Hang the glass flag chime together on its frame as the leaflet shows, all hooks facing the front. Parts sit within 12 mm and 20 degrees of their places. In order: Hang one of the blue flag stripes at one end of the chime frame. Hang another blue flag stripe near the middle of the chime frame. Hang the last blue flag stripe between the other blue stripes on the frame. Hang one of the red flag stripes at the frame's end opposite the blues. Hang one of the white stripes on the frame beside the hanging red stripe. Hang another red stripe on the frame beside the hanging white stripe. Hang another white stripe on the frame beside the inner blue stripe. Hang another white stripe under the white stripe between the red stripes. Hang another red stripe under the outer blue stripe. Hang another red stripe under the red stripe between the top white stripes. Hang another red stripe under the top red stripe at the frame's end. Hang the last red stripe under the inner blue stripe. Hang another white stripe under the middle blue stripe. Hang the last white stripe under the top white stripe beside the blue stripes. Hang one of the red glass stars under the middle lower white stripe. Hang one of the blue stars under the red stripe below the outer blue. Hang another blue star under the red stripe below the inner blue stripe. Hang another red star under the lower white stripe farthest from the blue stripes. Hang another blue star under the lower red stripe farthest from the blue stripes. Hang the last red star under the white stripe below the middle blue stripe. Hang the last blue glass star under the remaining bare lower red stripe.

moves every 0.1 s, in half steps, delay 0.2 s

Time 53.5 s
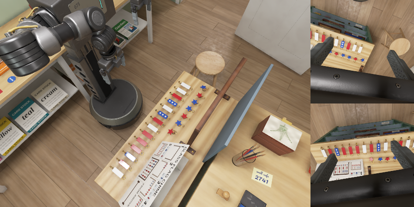C563 R454679377500600500550500586110e412594334 L484659450500600500550500587110e509579507

hold
B505500498
B517500492
B533500484
B547499477
B555499473
B555499474
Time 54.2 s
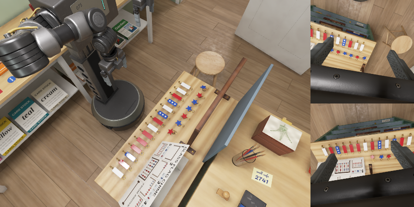C563 R458678370501600499554500584110e416594327 L492659442501600499553500585110e520579497

R500502496 B548499478
B534499483
B517500492
hold
hold
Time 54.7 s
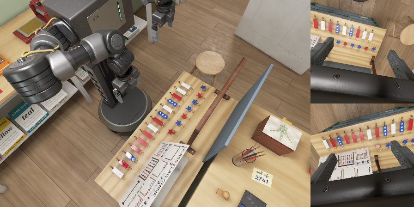C563 R472679351499600501559500580110e424595315 L510660421499600501559500581110e539579477

hold
hold
R509504493
hold
hold
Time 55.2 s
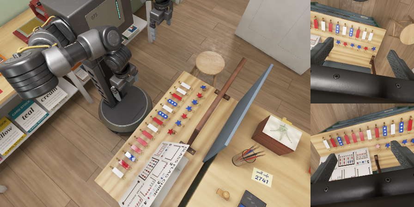C563 R470679353500600500559500581110e424594315 L508659423500600500559500581110e538579477

hold
hold
R500504502 L500504502
R502516498e500514500 L502514498e500514500
R502528496e500528500 L502528496e500528500
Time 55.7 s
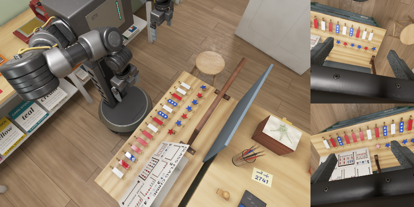C563 R470678354500600500559500581110e424595315 L508659423500600500559500581110e539579477

R500538498e498540500 L500538498e498540500
R500546500e500546500 L500546500e500546500
R498556502e504554498 L498556502e504554496
R500558502e504554498 L500558502e504554496
R502550500e502548498 L502552500e502548498
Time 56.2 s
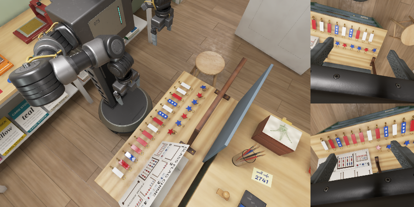C563 R470687353500600500559500581110e424601315 L508668423500600500559500581110e539586477

R500546500e500546500 L502548498e500546500
R498546500e500546500 L500546500e500546500
R498544500e500546500 L498544502e500546500
R500542500e500542500 L498540502e498542502
R500542500e500544500 L500542500e500544500
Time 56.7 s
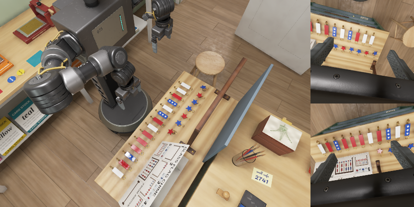C563 R470701353500600500559500581110e425616315 L508681423500600500559500581110e539601476

R500544500e500544500 L500544500e500544500
R500544500e500544500 L500546500e500546500
R500544500e500544500 L500544500e500544500
R500542502e500544502 L500542500e498544500
R500542502e500544500 L500542500e498544500
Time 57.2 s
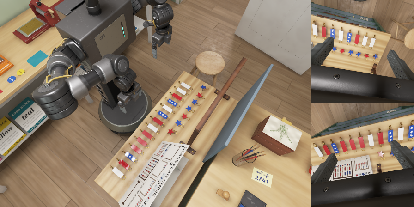C563 R470711353500600500559500581110e425627315 L508692423500600500559500581110e539611477

R500544500e500544500 L500544500e500544500
R500544500e500544500 L500544500e500544500
R500544500e500544500 L500544500e500544500
R500542500e500544500 L500542500e500544502
R500536500e496538502 L500536500e498540504
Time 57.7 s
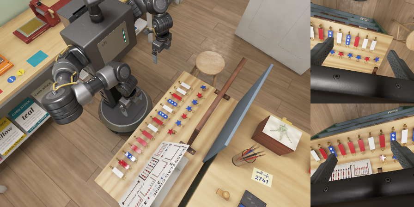C563 R470722353500600500559500581110e425637315 L508703423500600500559500581110e539622477

R500526500e494530504 L500526500e496532506
R500512500
L498502502
hold
hold
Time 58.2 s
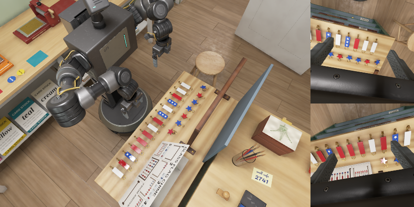C563 R470727353500600500559500581110e424643315 L508708423500600500559500581110e538628477

hold
R500502500500546500460e495482510 L500502500500454500460e487484507
R500500500500592500460 L500502500500408500460
R498498500500620500460e497488508 L500500502500380500460e492492503
R498500502500624500460 L500500502500376500460
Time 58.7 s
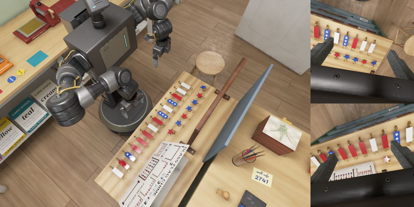C563 R470727353500600500579500561105e424641316 L508708423500600500534500594108e537626478

R500502500500624500460 L502500500500376500460
R500502500500624500466e500502500 L500500498500376500463
R500500500500624500500 L500500500500376500500
R500500500500626500500 L498500500500374500500e502502500
R500500500500626500500e497484508 L500500502500374500500
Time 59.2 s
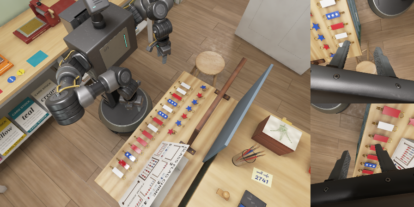C563 R470728353500600500593500464042e423641316 L508708423500600500437500578042e538628478

R500500500500626500500e495478512 L500506494498380500500e490488501
R500498500500624500500 L502532466494408502500e496502478
R498504496500618498500 L503558434488438501500e504524448
R497522462500590496500 L504578412486454501500
R493546425501556492500 L507582404484460499500
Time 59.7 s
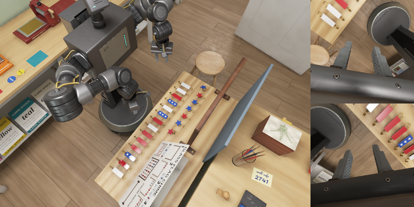C563 R470727353500600500517500401042e423639317 L509713417500600497400500504042e537628473

R491560401501532490500 L509584406484462499500
R487562399499526490500 L506584408482462497500
R487562401497526490500e447556460 L506584412482460495500
R489562405497528490500e448552466 L508584414482460495500
R491564405497528490500e450562466 L510586414484462493500
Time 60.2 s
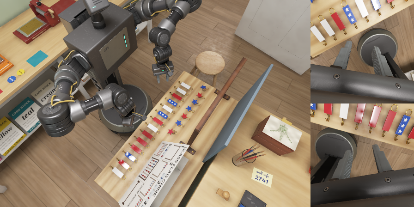C563 R468739335506600500484501401042e414649308 L510731397504599486404500474042e540640458

R491566405497528490500e452568469 L510588414484462493500
R491570405495526490500 L508588416485462491500
R490574409495526490500 L509590422485460491500
R490578417493528489500 L509592428487460489500
R493580425493528489500 L510594437487462489500
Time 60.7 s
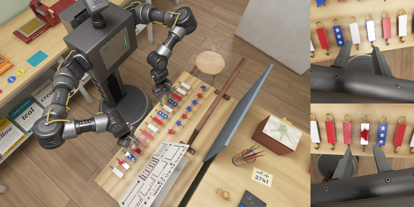C563 R466755311514599495462500408042e403664301 L513752377515596477417500444042e536656438

R496580442493528489500 L509590451487462487500
R497572460495526492500 L508578466489464487500
R499544484496516494500 L503548482493476491500
R500516496 L502520494
L502500502498498498500
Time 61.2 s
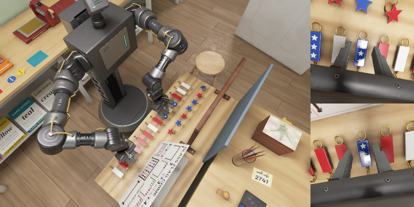C563 R465774296519597486441500419042e398679297 L515774365532592476440500420042e525677421

hold
hold
hold
R504530498509502513500 L500530496509500513500
R506556498518502525500e568532503 L502556496518500525500
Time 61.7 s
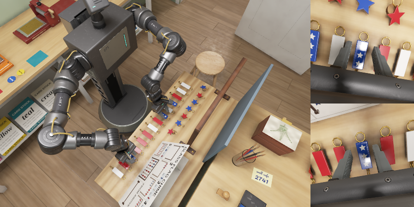C563 R465774296520597486441500419042e397679297 L515774365533591476441500419042e524678421

R504560500522500532500 L502562498522498532500
R502540502520500525500 L502540500518500527500
R498516504511500515500 L496516502511500517500
hold
R498498502500500500500
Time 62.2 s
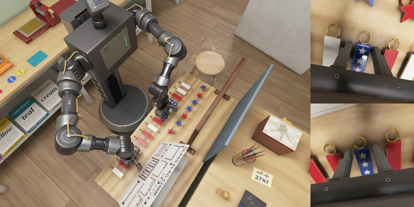C563 R465785296500600500441500420042e412685299 L515784364514598489441500419042e526686421

R498498500500500500484 L500500500500500500484
R500500500
L500500500
hold
R500496500500500498493 L500494500498500498493
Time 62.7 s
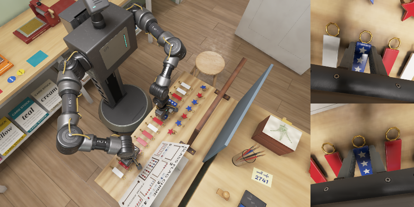C563 R465784297500600500441500419028e412685299 L515784364514599490441500419028e526686421

R502476498494498494500 L502474498493500489500
R506450498489494485500 L508450499487502481500
R519428511487492481500 L520424505482504475500
R532420526487492481500 L535410514480504475500
R555420544487492481500 L556404524480504475500
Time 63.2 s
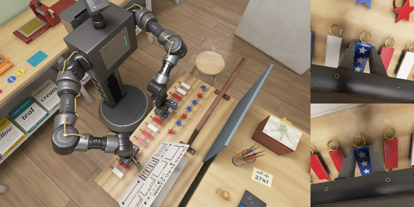C563 R466779296506600495443500418027e408682298 L516778364522596484440500420027e526683421

R572424555487490481500e523456510 L576408533482502475500
R584428564487490481500 L588410538480502475500
R584434564487492481500 L589416542480504475500e541434567
R583438568487492479500 L591418544480504475500e541438573
R585440568487490479500 L591422544480504475500
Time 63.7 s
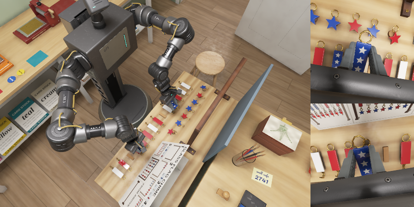C563 R483759310525596485449500414027e412671301 L534754372543584466438500422027e536663435

R587442568489490479500 L595422543480502475500
R589444568489492479500 L597424545480502477500
R589446568490492477500e568468535 L599426545480502477500
R589448570490490477500 L599428545478504474500
R589446568490490477500 L599428545478504474500
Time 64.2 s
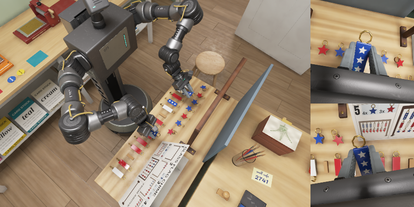C563 R504745326542588479456500410027e428664307 L556735383557566452436500423027e546653456

R589448568489492479500 L599430545478504476500e542500621
R591448569490492477500 L601430545478504476500e541514633
R593448569492492477500 L599432543478504476500e538532639
R591450569492490477500 L601434543478504476500e532546641
R592450567492490477500 L602434537478504476500
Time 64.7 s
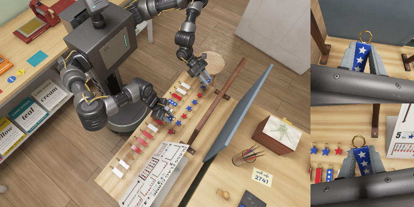C563 R523734342558578476462500408027e442659317 L578720393566546441433500425027e555652480

R592452567492492477500 L592442526478504474500
R596450567492492477500e558490560 L579452516478504476500
R598452567492492477500e554492560 L550472507485502483500
R596452563492490475500e550498558
R596452561494490476500e546504553 L500498496
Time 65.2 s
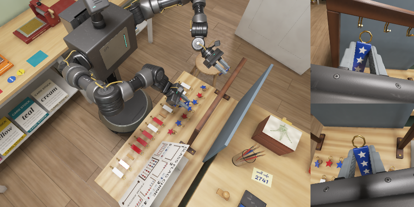C563 R549721360574563476469500405027e459655333 L601706401572520433432500427027e560666509

R596452557494490476500 L496498496
R603454553494492476500
R605458547494492476500
R598464531494490476500
R581472512496490478500
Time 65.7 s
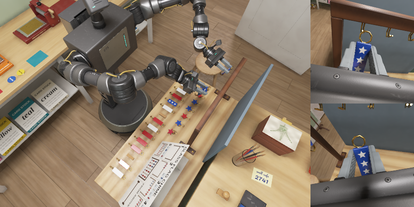C563 R573710374586546479476500403027e470658347 L601706400572520433432500427027e560666509

R548482497497494484500
R518494495
hold
hold
hold
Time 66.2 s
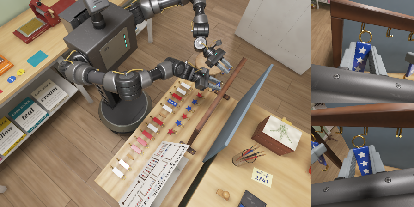C563 R584706376592536482480500402027e473661350 L601706400572520433432500427027e560666509

R517500487499500490500 L517500489494498496500
R532500476495502482500 L532500478491496491500
R538510473494502474500e510528503 L536510472485498485500
R531518480494502472500e512534503 L530518476483500481500e514570477
R517518489496500476500e508528501 L517522489485500483500e513574485
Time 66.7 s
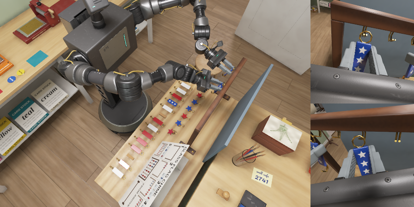C563 R588706373594528480479500402027e474663350 L605705398573514433433500426027e561668507

R506512496497500484515 L508514499489498487515e509558491
R500504500
L498500500496500496500
hold
L500502500
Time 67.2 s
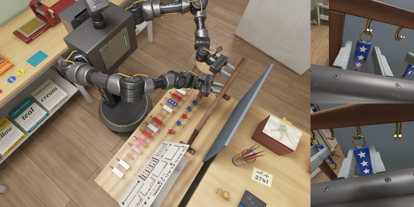C563 R591709371597514479479500402042e476669350 L608709396574500433433500426042e563681504

hold
R496500502500500502500 L496500504502500502500
R477500510501498510500 L479502513509506511500
R455504519504496522500 L460508523519510519500
R431512515506496530500 L438522522526512526500
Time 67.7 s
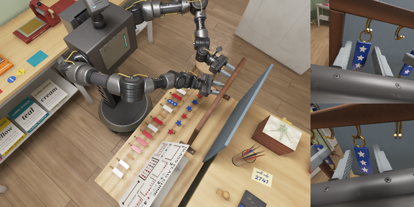C563 R590710372597517480480500402042e475668350 L607710396573503432432500427042e563680505

R413526506506498532500 L421540509530512528500
R403542485508500533500 L410556492530510528500e494450476
R400552467508500533500 L407568483532508528500e496450446
R399558457508502533500 L405574479532506528500e493448421
R399558455506504532500 L405574481532504528500e491452405
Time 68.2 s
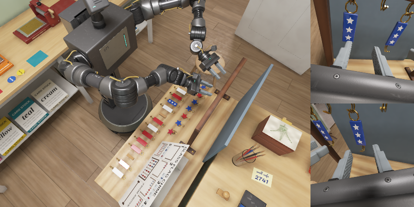C563 R570716372589541483481500402042e467663339 L589720397563534430426500433042e561670506

R397560455506508532500 L405576483532500526500e484454389
R399558453508508533500 L407572485532498526500e478460382
R401560451508510533500 L409574484532496526500e472470380
R401560447508512531500 L411574484532494528500e468482382
R401562447508514531500 L411578484532492528500e464494381
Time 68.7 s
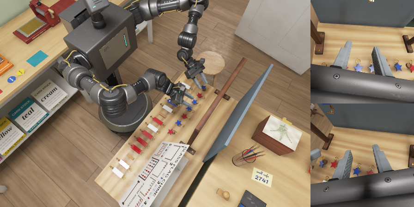C563 R546730360575564482477500403042e457661328 L566737393551564442425500434042e558660481

R403562449510514531500 L413578486530490528500e462502389
R403564449510514531500 L411580486530488528500e461518393
R403564449510516529500 L413580484528486528500e463532401
R405564449510516527500 L417582484526484528500e466542413
R407564449510518527500 L425586489526484528500
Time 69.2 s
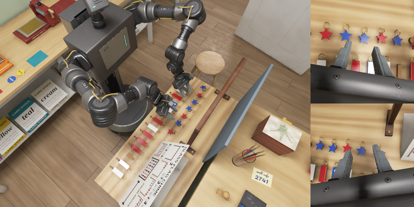C563 R522745348555581480466500406042e448663319 L545756389537586465431500427042e549662454

R409566450510518525500e460522467 L440582494524482528500
R411566452510520525500 L458570495520482525500
R413572454512520523500 L478544498513488519500
R417574456512522523500 L492518501505494508500
R434572465513522521500
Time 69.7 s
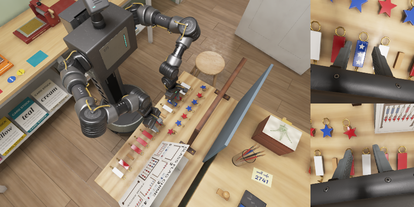C563 R501761335534592481451500413042e438669311 L532774387521597485442500419042e544675441

R452564477513520519500
R475542490509512513500 L500500500
R490518497
L500500500
hold
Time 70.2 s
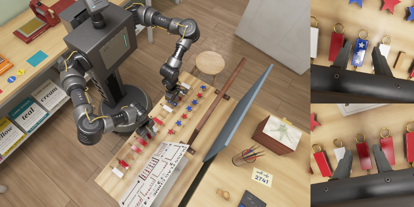C563 R490774330520597485440500420042e435677307 L532775387520597486442500418042e544675441

hold
hold
R502500500
hold
R502500500
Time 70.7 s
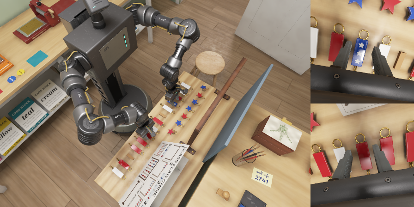C563 R490774330520597485441500420042e435677307 L531774387520597486442500418042e544675441

hold
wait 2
L500530500509502513500
L500556500518502525500
L500558502524502532500
L498536502520502527500
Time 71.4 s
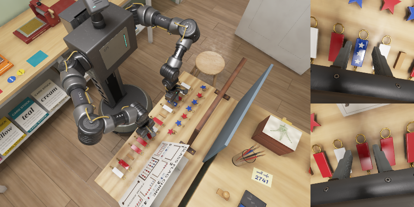C563 R490774330520597485441500420042e435677307 L531778387515598489442500419042e545679440

L496516504511502517500
hold
hold
L502498500500500500484
hold
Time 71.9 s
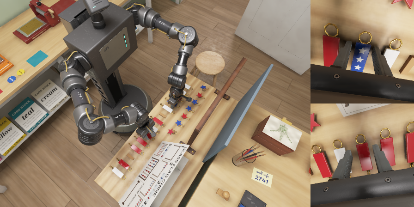C563 R490774330520597485441500420042e435677307 L531784387499600500441499419042e544684439

hold
L498500500
L500496500498500498493
L502476498491502487500
L508450497484506477500
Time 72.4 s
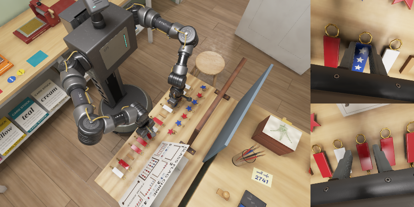C563 R490774330520597485441500420042e435677307 L531784387499600500441500419027e544684439

L518422497478508470500
L528406498476508468500e508420533
L546396501474508470500e509416543
L562392504474508470500
L576392505474508470500
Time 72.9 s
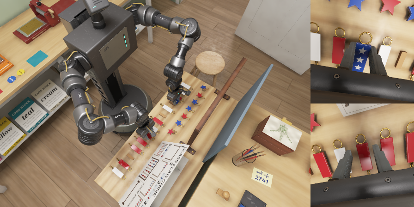C563 R490774330520597485441500420042e435677307 L534771387517598486437500422027e546673443

L578396505474508470500
L582398506474508470500
L586398506472508472500e518454583
L590400506472508472500
L592402506472508472500
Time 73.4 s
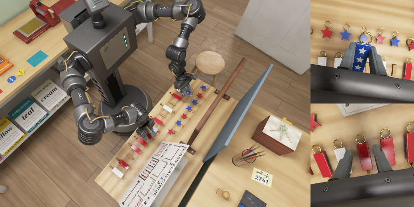C563 R490774330520597485441500420042e435677307 L553743388541583462432500427027e550654464

L592404504472508472500
L594406505470508472500
L594408503470508474500
L594412501470508474500e522524594
L587424492468508474500e519534577
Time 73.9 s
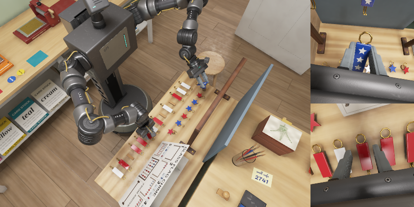C563 R490774330520597485441500420042e435677307 L576720389554561442427500432027e556653487

L575440487470508474500
L547466491479506483500
hold
L502498498
hold
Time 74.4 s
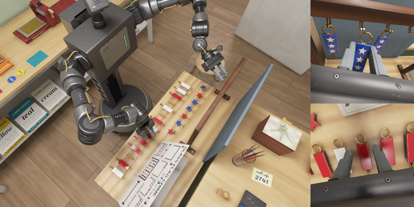C563 R491774330520597485441500420042e435677307 L593705388560536428423500436027e559660500

hold
L513502487494500496500
R500504500502500502500 L528506476487498489500
R500530500509500513500 L532514472481498485500
R498556502518500523500e527530510 L526520476477500482500
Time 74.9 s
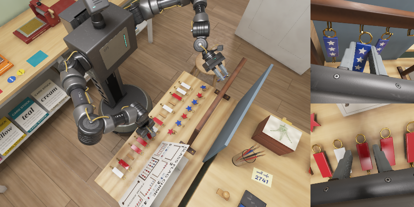C563 R490774330520597485441500420042e435677307 L594705387560535428423500436027e559661499

R496556504522500530500 L517520487481500485500
R496536504520500525500 L510514495487500489500
R496514504513500515500
R496504502
R498500500
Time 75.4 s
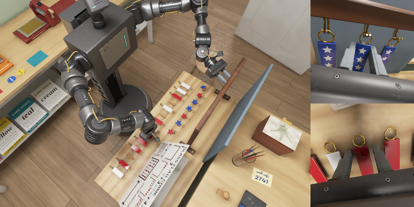C563 R490784331501600499440500420042e441683310 L600709383564515425424500435027e563673497

R500500500500500500484 L498500498500500500515
hold
hold
hold
R500496498498500498493 L496500502502502502500
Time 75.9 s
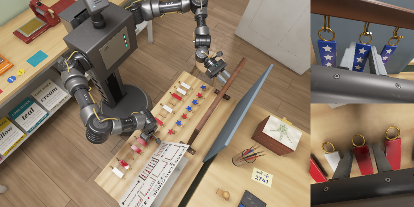C563 R490784331500600500441500420035e441683310 L599709383564515424424500435029e563674497

R502476496491498489500 L481502517511506509500
R506450494482496477500 L464506532523510518500
R516422497476496468500 L445522540531510522500
R524406500476496468500 L435544540532508524500e487452507
R542394499478496468500 L429566535534504524500
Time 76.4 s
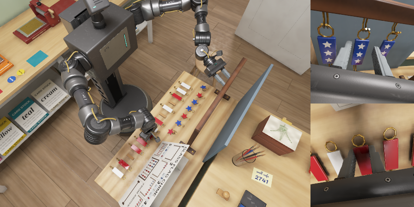C563 R491778330510599493442500419027e437678308 L595711386559527424421500439042e561668501

R556392500478496468500e499432516 L432578533536502525500
R568392501478496468500e508432523 L430586533536500525500
R574392503476496466500e516438527 L429588535534496524500
R578394503478496466500e516448527 L429586535534494524500
R580396502478496466500e520454529 L430588533534490524500
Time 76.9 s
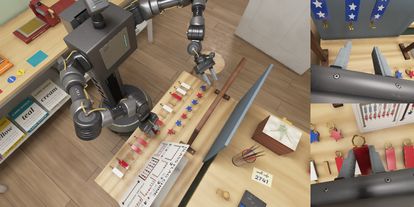C563 R503753330536590476445500417027e436662312 L578727394548558434419500441042e559660496

R584400500478496466500e520458529 L434590531532488526500
R584402500478496466500 L436590532532486526500
R588402500478496466500 L438592534530484526500
R590402498478496466500 L438592532528482524500
R593408494478496464500 L442594528526480526500e491530429
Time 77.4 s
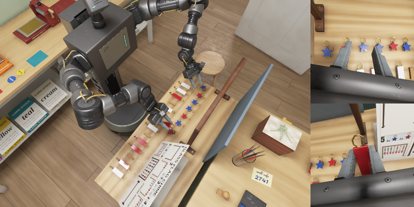C563 R523728331560570463447500415027e441653319 L562749402538582457425500434042e557660479

R593414490478496464500 L446592524526478526500
R589430484478496464500e519506511 L458586521524478526500
R576448479480496467500e514514503 L471572516520478523500
R547470483488498477500e506516496 L485544509513484517500
R519488491495498490500e500510494 L494516504
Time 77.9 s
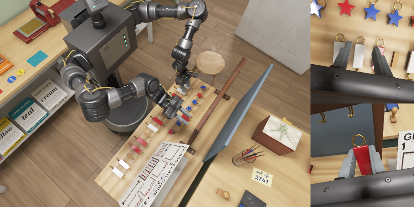C563 R545708329578543455450500413027e446652323 L549771409524595481437500422042e556669464

hold
hold
L500500500
hold
hold
